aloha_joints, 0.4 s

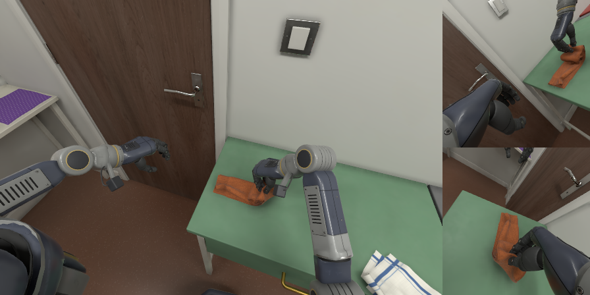R joints -1 25 -12 93 27 -93 -39, 472 -53 873, -4 -9 -100, 50 86 -10, 2, tips 16 35 127, 22 53 126, 4 52 127, -13 47 122, -28 49 110. L joints 93 79 -108 108 106 -23 -38, 459 283 943, 28 -19 -94, -79 51 -34, 37, tips 15 -21 124, 21 -73 126, 4 -72 126, -13 -73 121, -28 -75 109. Torso joints 595. Base. Camera 110 16 1455, 65 13 -75, 19 -98 0
[1.621, 1.383, -1.891, 1.882, 1.848, -0.408, -0.661, 0.38, 0.015, -0.021, 0.124, 0.021, -0.073, 0.126, 0.004, -0.072, 0.126, -0.013, -0.073, 0.121, -0.028, -0.075, 0.109, -0.026, 0.431, -0.216, 1.629, 0.469, -1.627, -0.678, 0.02, 0.016, 0.035, 0.127, 0.022, 0.053, 0.126, 0.004, 0.052, 0.127, -0.013, 0.047, 0.122, -0.028, 0.049, 0.110, 0.595, 0.000, 0.000, 0.000]

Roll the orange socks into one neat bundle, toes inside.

[1.622, 1.384, -1.892, 1.884, 1.848, -0.408, -0.661, 0.38, 0.015, -0.021, 0.124, 0.021, -0.073, 0.126, 0.004, -0.073, 0.125, -0.012, -0.073, 0.122, -0.028, -0.075, 0.109, -0.182, 0.743, -0.363, 1.252, 0.422, -1.781, -0.745, 0.00, 0.016, 0.059, 0.119, 0.020, 0.043, 0.122, 0.005, 0.044, 0.123, -0.013, 0.046, 0.122, -0.028, 0.049, 0.110, 0.595, 0.000, 0.000, 0.000]
